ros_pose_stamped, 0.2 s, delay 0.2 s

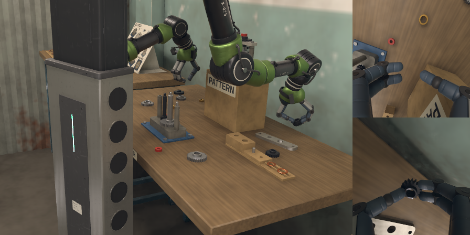R 581 -325 52, 29 -19 -94, 37 -88 30, 20, tips 0 -18 128, 12 19 131, -12 20 131. L 448 117 148, -1 1 -100, 100 -9 -1, 28, tips 0 23 129, 12 -22 131, -12 -22 131. Base. Camera -767 -892 529, 72 62 -32, 66 -75 3
right_pose: {position: {x: 0.5805, y: -0.3252, z: 0.0520}, orientation: {x: 0.962, y: 0.209, z: 0.121, w: 0.128}}
right_gripper: {position: 0.0203}
right_thumb: {thumb_x: 0.0000, thumb_y: -0.0179, thumb_z: 0.1283}
right_index: {index_x: 0.0115, index_y: 0.0193, index_z: 0.1306}
right_middle: {middle_x: -0.0115, middle_y: 0.0197, middle_z: 0.1310}
left_pose: {position: {x: 0.4481, y: 0.1171, z: 0.1480}, orientation: {x: -0.740, y: -0.673, z: 0.002, w: 0.006}}
left_gripper: {position: 0.0278}
left_thumb: {thumb_x: 0.0000, thumb_y: 0.0230, thumb_z: 0.1292}
left_index: {index_x: 0.0115, index_y: -0.0217, index_z: 0.1310}
left_middle: {middle_x: -0.0115, middle_y: -0.0221, middle_z: 0.1309}
base: {forward: 0.0000, left: 0.0000, turn_left: 0.000}

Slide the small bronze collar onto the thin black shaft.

right_pose: {position: {x: 0.5720, y: -0.3339, z: 0.0681}, orientation: {x: 0.904, y: 0.340, z: 0.174, w: 0.193}}
right_gripper: {position: 0.0058}
right_thumb: {thumb_x: 0.0000, thumb_y: -0.0082, thumb_z: 0.1233}
right_index: {index_x: 0.0115, index_y: 0.0121, index_z: 0.1273}
right_middle: {middle_x: -0.0115, middle_y: 0.0115, middle_z: 0.1276}
left_pose: {position: {x: 0.5016, y: 0.1437, z: 0.1315}, orientation: {x: -0.716, y: -0.698, z: 0.001, w: 0.006}}
left_gripper: {position: 0.0281}
left_thumb: {thumb_x: 0.0000, thumb_y: 0.0232, thumb_z: 0.1293}
left_index: {index_x: 0.0115, index_y: -0.0219, index_z: 0.1311}
left_middle: {middle_x: -0.0115, middle_y: -0.0223, middle_z: 0.1310}
base: {forward: 0.0000, left: 0.0001, turn_left: 0.000}
